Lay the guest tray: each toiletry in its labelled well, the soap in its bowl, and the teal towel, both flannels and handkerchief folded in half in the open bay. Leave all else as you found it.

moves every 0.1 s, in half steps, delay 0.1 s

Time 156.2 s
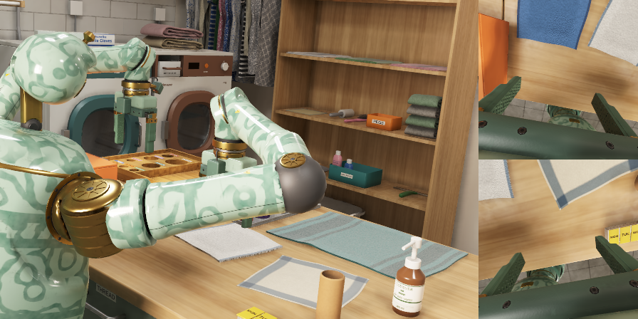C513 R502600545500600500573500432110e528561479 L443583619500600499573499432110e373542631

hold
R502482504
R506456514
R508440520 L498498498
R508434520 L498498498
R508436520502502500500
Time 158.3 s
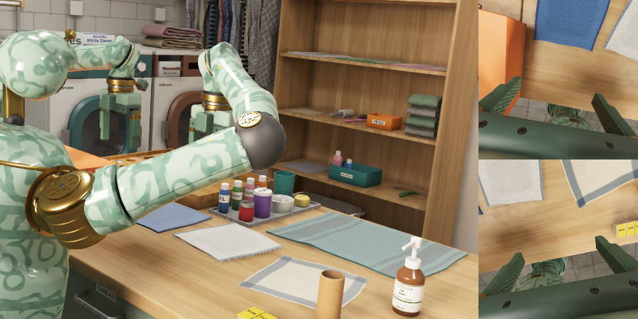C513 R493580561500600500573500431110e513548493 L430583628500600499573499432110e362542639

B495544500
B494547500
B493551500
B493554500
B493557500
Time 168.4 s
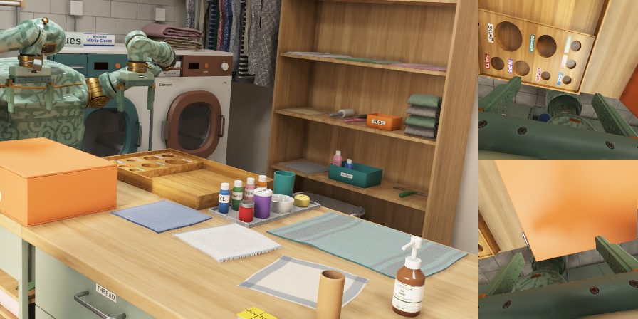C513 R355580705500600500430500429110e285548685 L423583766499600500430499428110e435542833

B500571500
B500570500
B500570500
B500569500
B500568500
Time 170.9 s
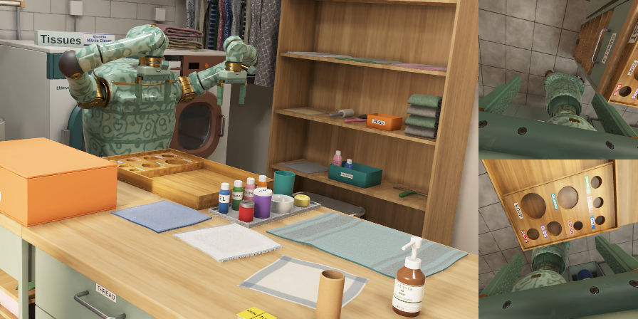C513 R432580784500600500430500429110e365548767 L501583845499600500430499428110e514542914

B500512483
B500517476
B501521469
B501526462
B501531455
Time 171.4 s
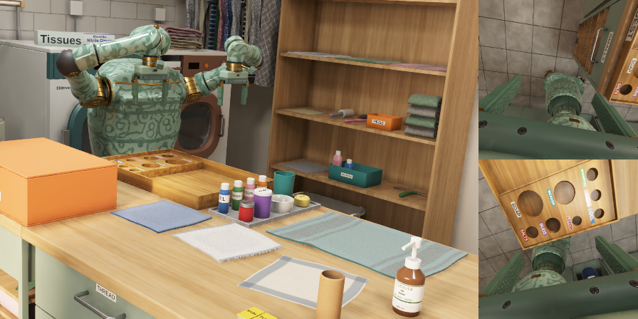C513 R428580786500600500424500435110e362548773 L502583842499600500425499434110e520542910

B501535449
B502539443
B503543437
B503546433
B503549428
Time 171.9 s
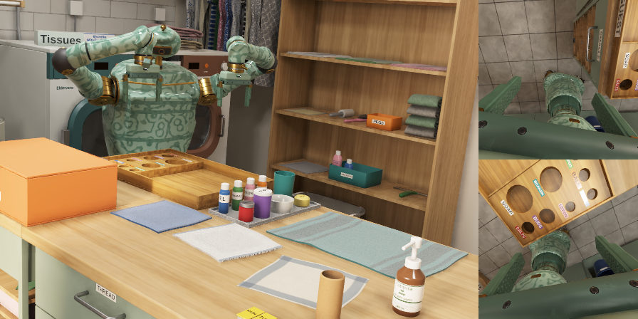C513 R420580793500600500413500452110e352548793 L503583832499600500413499451110e534542897

B504551424
B504554420
B504556418
B504558416
B505559414
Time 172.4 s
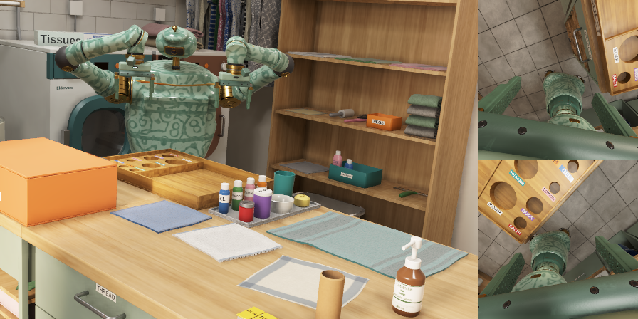C513 R411580805500600500402500478110e346548823 L502583819499600501403499478110e550542872

B505559413
B505560412
B504559413
B504558414
B505557416
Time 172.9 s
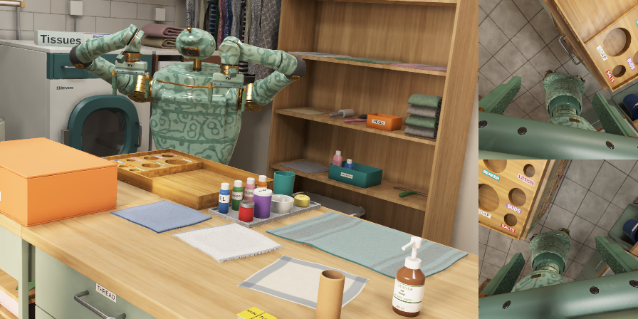C513 R406580821500600500401500510110e350548858 L496583805499600501400499510110e559542841

B505556418
B504554421
B503552424
B503549428
B503545434
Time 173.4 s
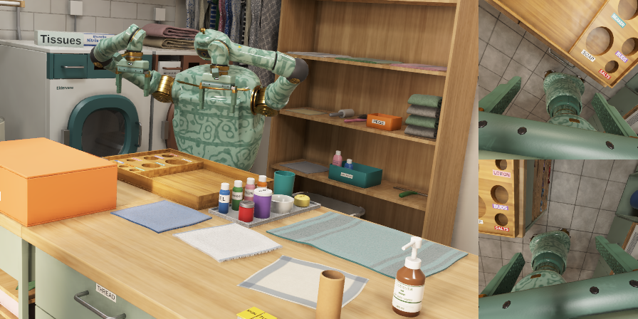C513 R405580836500600500408500538110e363548889 L488583795500600501407499538110e557542811

B503542439
B502538444
B501534450
B501530456
B501526463
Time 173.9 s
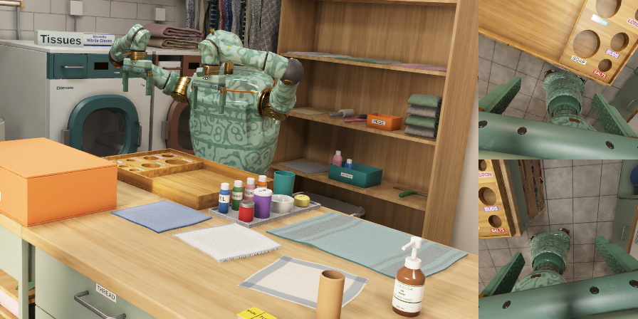C513 R408580846500600500418500557110e378548908 L480583789500600501417499556110e551542789

B501521469
B500516476
B500511484
B500506491
B500504498
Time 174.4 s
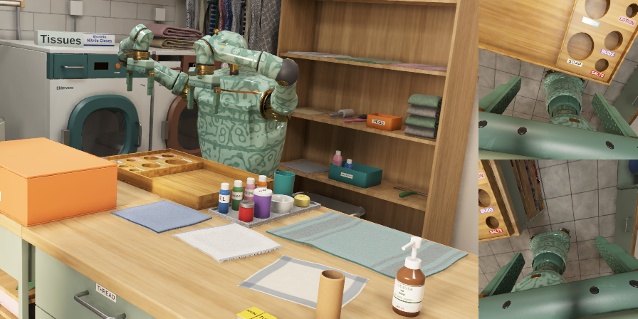C513 R409580851500600500423500564110e386548916 L476583787500600501423499564110e546542780

B501509500
B503518500
B505529500
B506539500
B506548500
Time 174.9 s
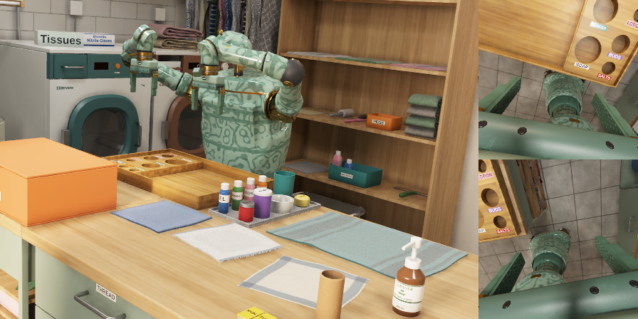C513 R415580844500600500423500564110e391548911 L482583781500600501423500564110e550542774

B507555500
B509561500
B510565500
B510568500
B510570500
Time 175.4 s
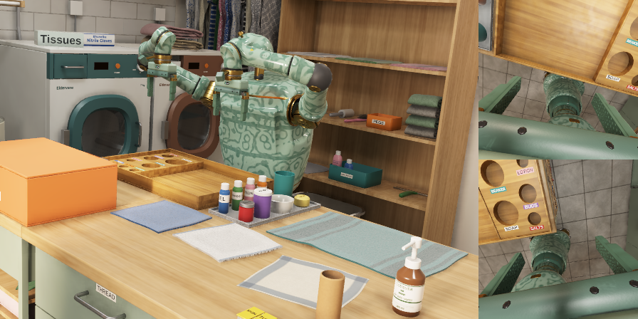C513 R436580821500600500423500564110e411548889 L503583757500600501423499564110e570542752

B510569499
B509568499
B509564500
B509560500
B508553500
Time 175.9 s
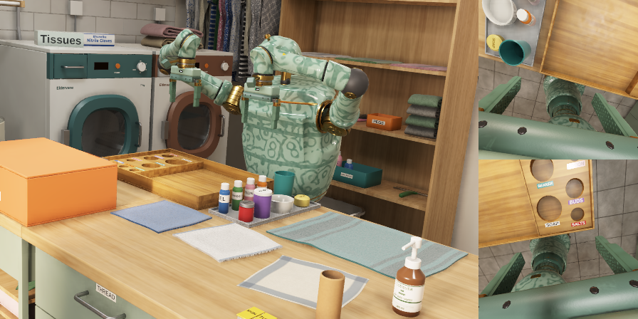C513 R460580794500600500423500564110e435548862 L527583731500600501423499564110e594542725

B506545500
B505537500
B504528500
B503517500
B501507500
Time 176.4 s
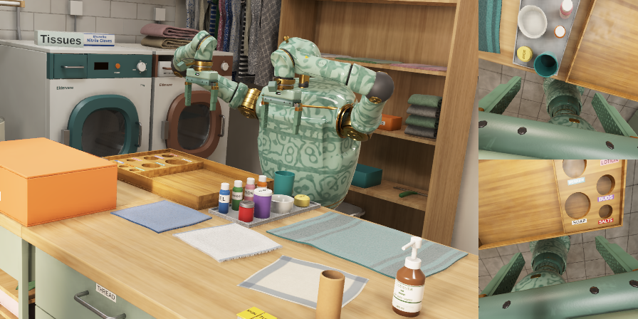C513 R474580779500600500423500564110e451548845 L540583715500600501423499564110e609542708

hold
hold
hold
hold
hold
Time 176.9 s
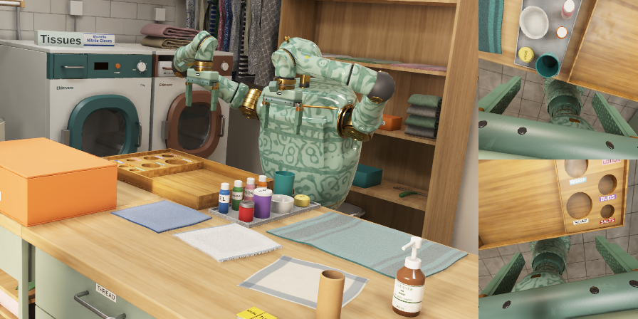C513 R474580779500600500423500564110e452548844 L541583715500600501423499564110e610542707

hold
hold
B502502501
B505506504
B508511506
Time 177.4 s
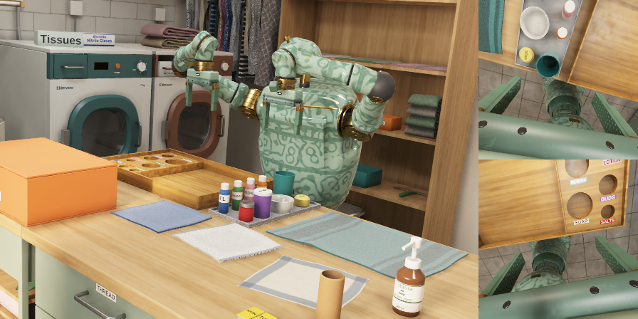C513 R474580778500600500423500564110e452548843 L541583714500600501423499564110e611542706

B511515509
B515519511
B518522513
B520525514
B521528516
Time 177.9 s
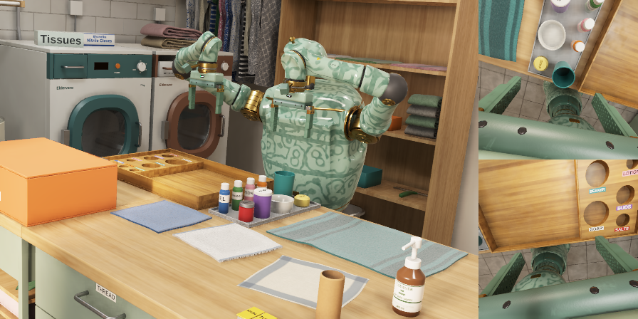C513 R479580762500600500421500561110e454548829 L548583701500600501421499561110e617542697

B522529517
B523529517
B523530517
B522529516
B521528516
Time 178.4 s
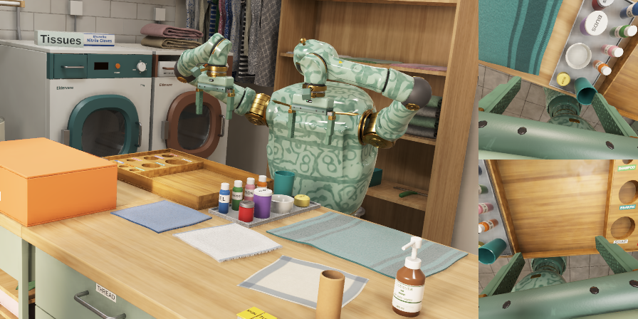C513 R488580737500600500417500556110e459548802 L561583680500600501417499556110e630542681

B520525515
B518523513
B515520511
B512516509
B509512507
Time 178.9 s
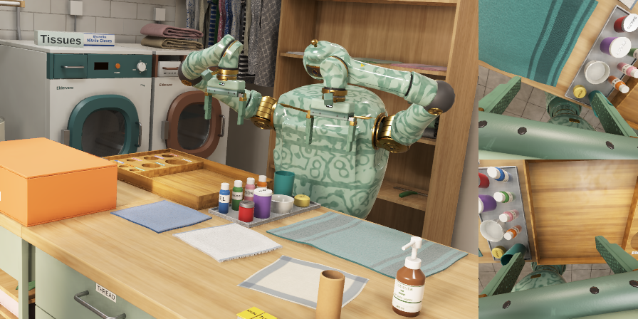C513 R496580717500600500415500552110e464548780 L572583664500600501414499552110e641542667

B506507504
hold
hold
hold
hold
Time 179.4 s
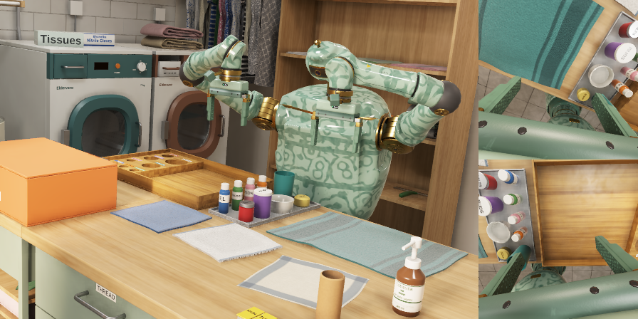C513 R498580713500600500414500551110e466548774 L574583661500600501414499551110e644542664

hold
R502512480500502500460 L512498488
R502526458500506500460 L522498476
R505540434500508500465 L534498462500502500500
R505548420500510500500 L542500454
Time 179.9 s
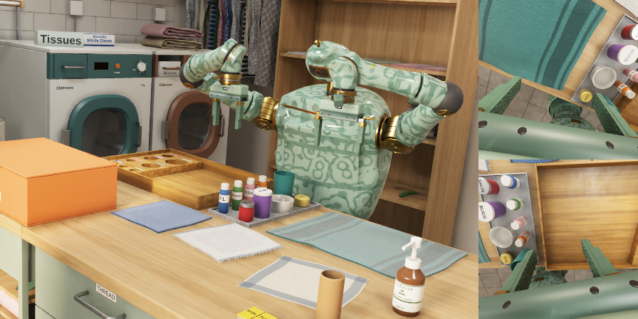C513 R498584707500600500416500554060e466549770 L577583658500600501414499551110e646543664

R505552416500512500500 L544498452500502500500
R507552416498512500500 L544498452498502500500
R507552414498512500500 L542498454
R505554414498512500500 L542498452498502500500
R505554414498510500500 L544496452
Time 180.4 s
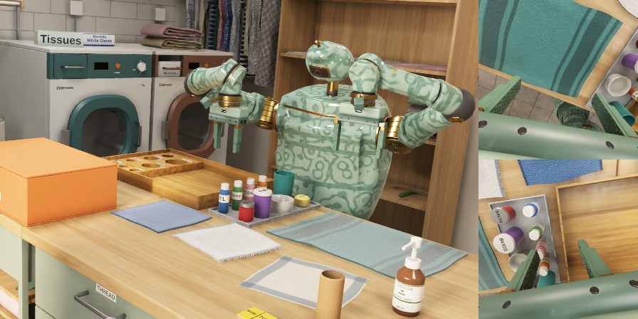C513 R500598685501600501422500562060e472555753 L588583645499600500415499553110e654547663

R505550418498510502500 L542498454500502498500
R505540432498510502500 L534498464
R502530452 L524498474498502500500
R502516474498504500500 L514496486
hold
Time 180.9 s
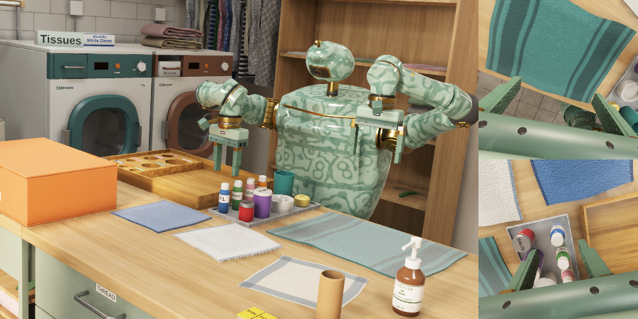C513 R501609668500600501426500568060e482562738 L597583635500600500416500554110e659549663

hold
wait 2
L500500502
hold
R500496502
hold
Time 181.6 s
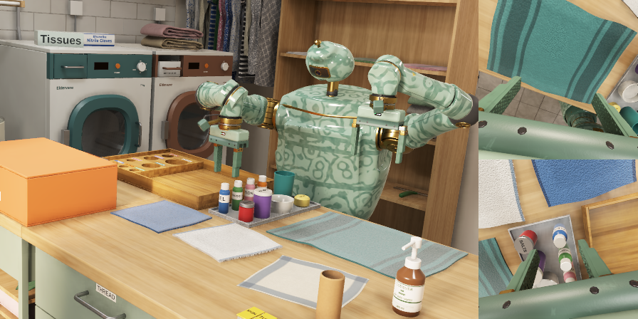C513 R501609668500600500427500568060e483562737 L597583635500600500416500554110e660550663

hold
hold
R498530502
R496558504500498500500e484542504
R496568504
R498560502
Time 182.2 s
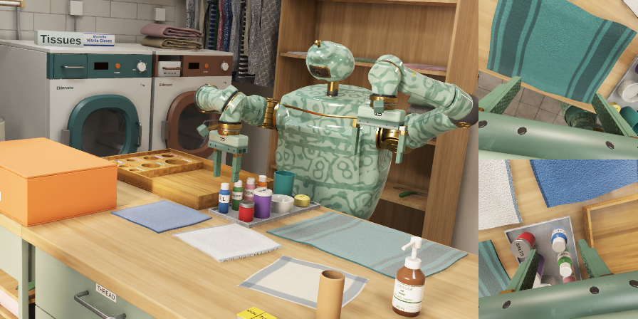C513 R501615668500600500427500568060e481566738 L597583635500600500416500554110e660550663

R500552502
R500544502
R500526502
hold
hold
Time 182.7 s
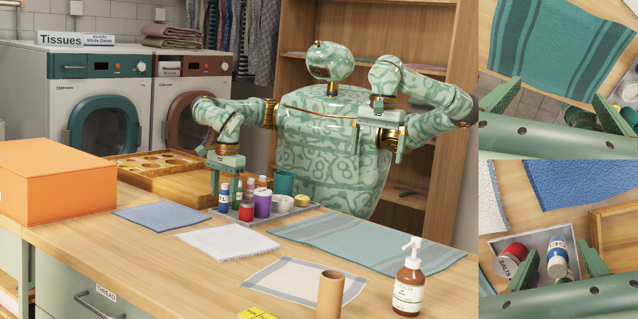C513 R500628668500600500426500568060e479574738 L597583635500600500416500554110e660550663

hold
R500500500500500500497
R500500500
R502500502500500500497
R502498502
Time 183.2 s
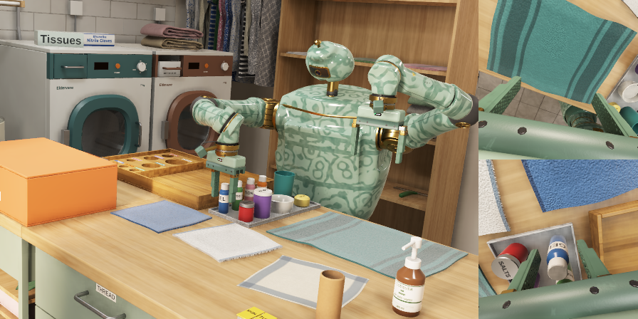C513 R500628668500600500426500568054e480574738 L597583635500600500416500554110e660550663

R500498502500500500497
hold
R500498500500500500497
hold
R500498502500500500497
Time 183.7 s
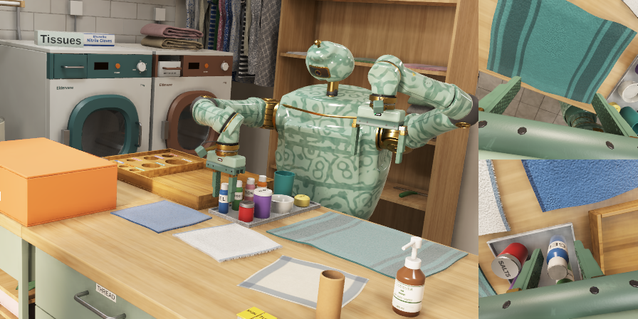C513 R500628668500600500426500568048e479574738 L597583635500600500416500554110e660550663

hold
R500500502500500500497
hold
R502500500500500500497
hold
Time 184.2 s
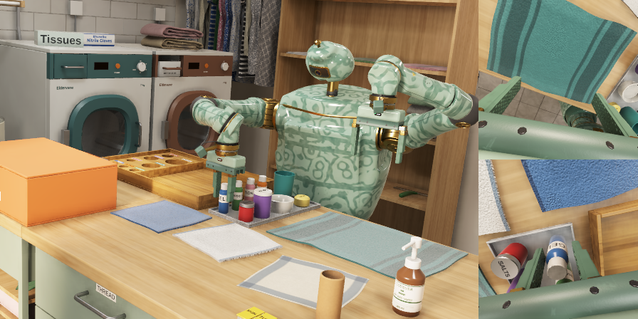C513 R500628668500600500426500568039e479574738 L597583635500600500416500554110e660550663

R500498502500500500497
R500498502
R500498500500500500497
hold
R500498502500500500497
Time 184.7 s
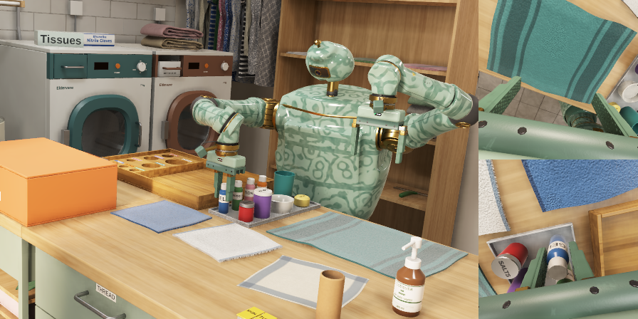C513 R500628668500600500426500568033e480574738 L597583635500600500416500554110e660550663

hold
R500498502500500500497
hold
R502500500500500500497
hold
R500498502
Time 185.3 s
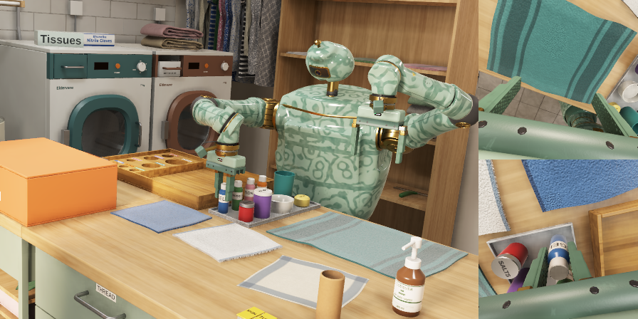C513 R500628668500600500426500567029e480574738 L597583635500600500416500554110e660550663

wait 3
R500472500
R500446502
R500428504498502502500
R498426506
R490440514500508500500
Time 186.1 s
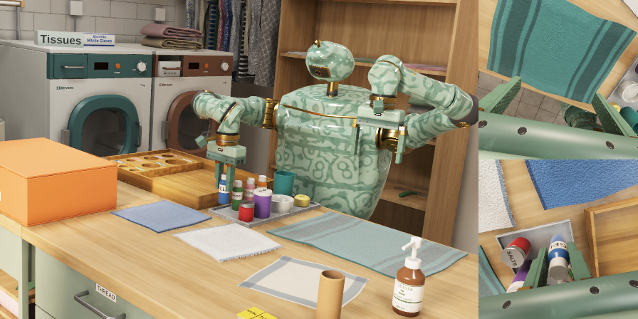C513 R500619668500600500427500568029e480568738 L597583635500600500416500554110e660550663

R478460528500514500500
R456474554500520500500e456496552
R435480575500524500500
R427488583500526498500
R429494581500528500500
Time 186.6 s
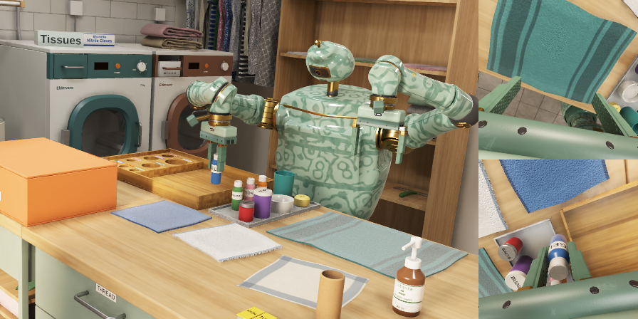C513 R491608679499600499437500577029e473563748 L597583635500600500416500554110e660550663

R431498577502528500500
R431498575502530500500
R431500573500530500500
R431500573500530500500
R431500573502530500500
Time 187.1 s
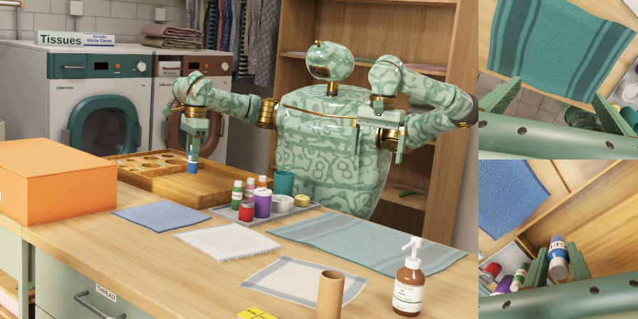C513 R473607698499600499459501591029e461565770 L597583635500600500416500554110e660550663

R431500571502530500500
R429500571500530500500
R429500571500530500500
R429500571500530500500
R429500569500528500500
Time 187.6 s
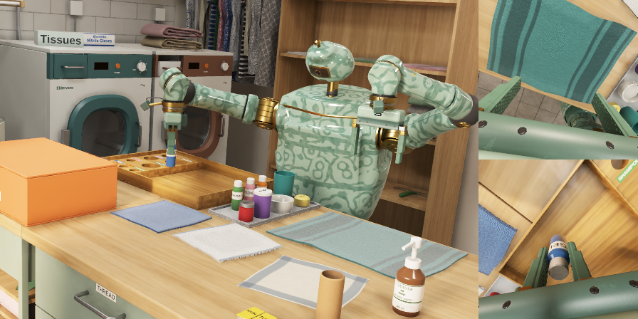C513 R454608717500600499485501599029e457567789 L597583635500600500416500554110e660550663

R429500569502528500500
R429500567502530500500
R431500565500530500500
R431500565500530500500
R433500563500530500500
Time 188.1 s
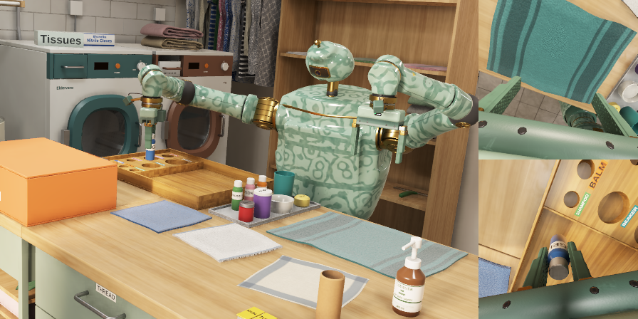C513 R436608735500600500512500599029e457569803 L597583635500600500416500554110e660550663

R433502563500530500500
R436502559500528502500
R436502557500526502500
R436502557500520500500
R438504553500512500500
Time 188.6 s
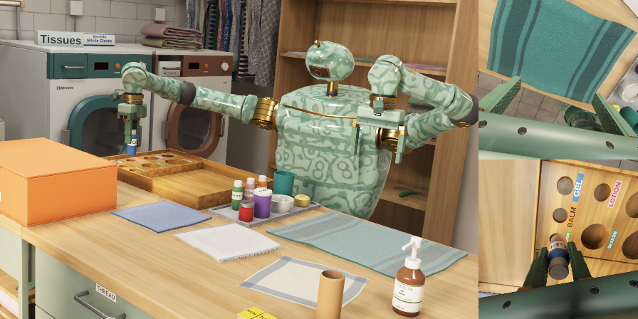C513 R418609751500600499538501593029e458571810 L597583635500600500416500554110e660550663

R438508549502510502500
R440508546502508502500
R452508538500506502500
R466506528500504502500
R482502514
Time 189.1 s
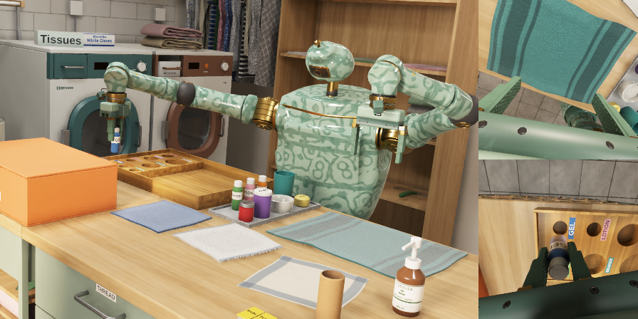C513 R402611764500600500546500589029e458571809 L597583635500600500416500554110e660550663

R494498504500502500500
hold
hold
R510512498
R516526496502498502500
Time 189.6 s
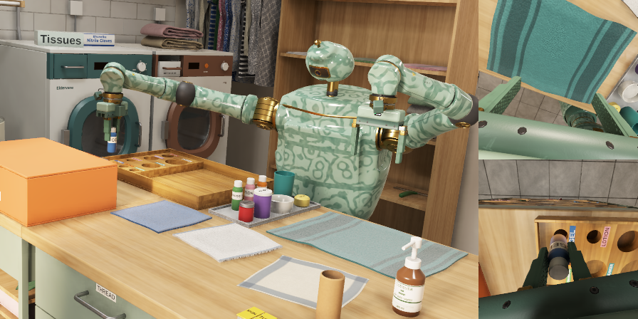C513 R400611766500600500548500588029e458571808 L597583635500600500416500554110e660550663

R512534498
R506532500
R502520500
R500506502
hold
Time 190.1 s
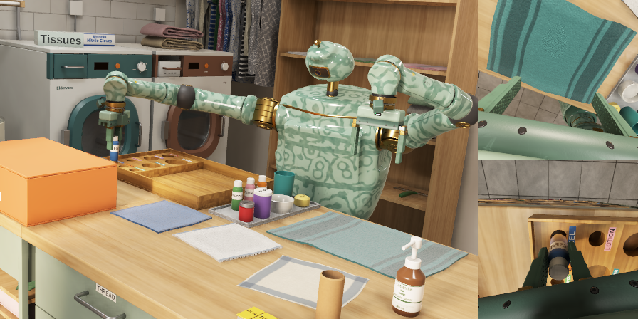C513 R402619765499600500547500588029e458574811 L597583635500600500416500554110e660550663

hold
R502508502
R502516502
R502520502
R500520500
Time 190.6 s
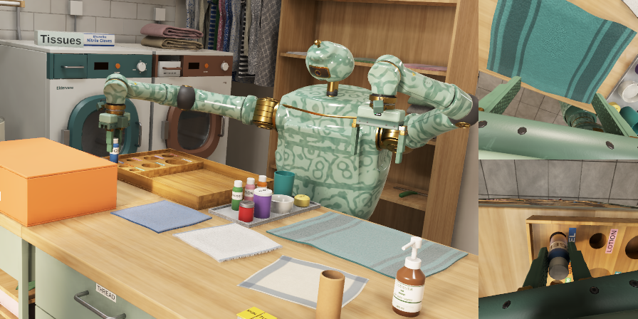C513 R402621766499600500547500588029e458575811 L597583635500600500416500554110e660550663

R500522500
R500522500
hold
R502502500
R502498500
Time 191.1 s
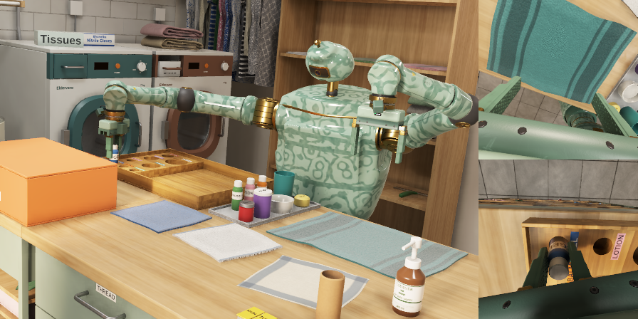C513 R402626765499600500547500588029e458577812 L597583635500600500416500554110e660550663

hold
R500500502500500498527
hold
hold
R502498500
hold
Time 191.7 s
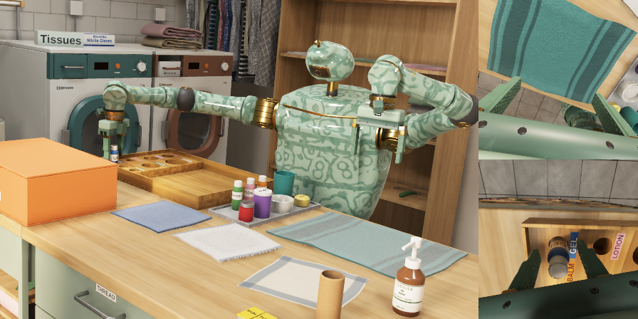C513 R402626766500600500547500588056e458577812 L597583635500600500416500554110e660550663

hold
hold
hold
R500478500
R500454500
R502434500498500502500
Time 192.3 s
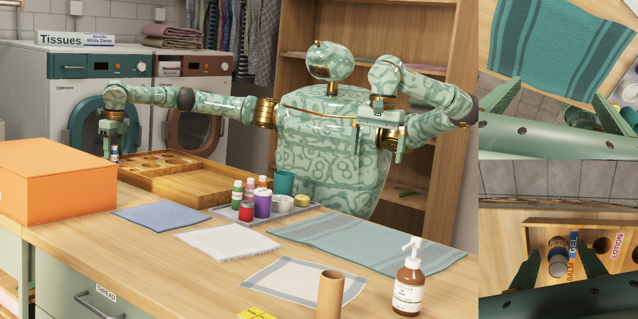C513 R402625766500600500547500588056e458576811 L597583635500600500416500554110e660550663

R502428502
R502442502500496502500
R504464498502492500500
R516482492502486500500
R528486484500482500500
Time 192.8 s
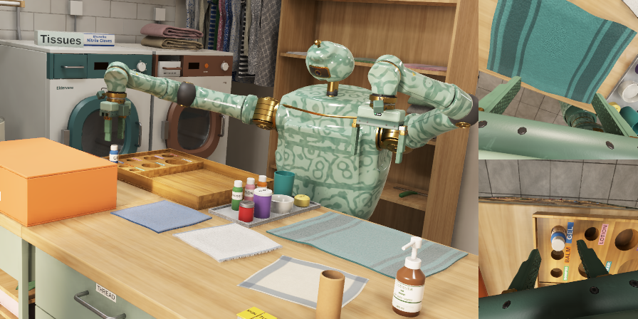C513 R403610765499600500545501590056e458571810 L597583635500600500416500554110e660550663

R540488478500480500500
R550490472500480500500
R562492467500478500500
R572492461500478498500
R580492455500480498500
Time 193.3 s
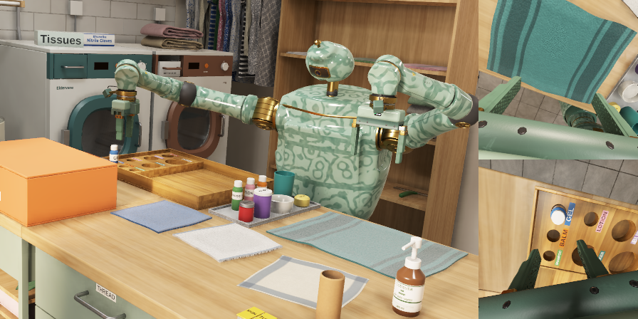C513 R414607759498600500528501596056e459572813 L597583635500600500416500554110e660550663

R586494451500480498500
R592494449500480498500
R596494447500480498500
R598494445500480500500
R600496443500480498500
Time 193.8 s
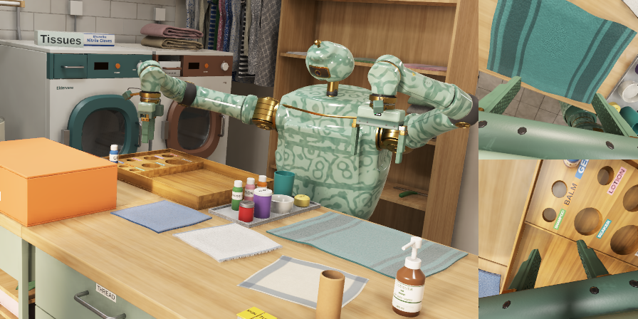C513 R436606746499600500510500600056e458571812 L597583635500600500416500554110e660550663

R600498445500480498500
R596498447500480498500
R594498449500480498500
R590498451498480498500
R584500455498478498500
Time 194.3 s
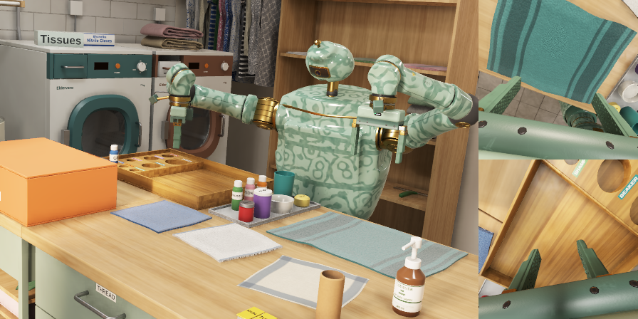C513 R461605732499600500491499600056e457569801 L597583635500600500416500554110e660550663

R578500459500476498500
R578500461500476498500
R578500463500476500500
R578500463500474500500
R576502463500474498500
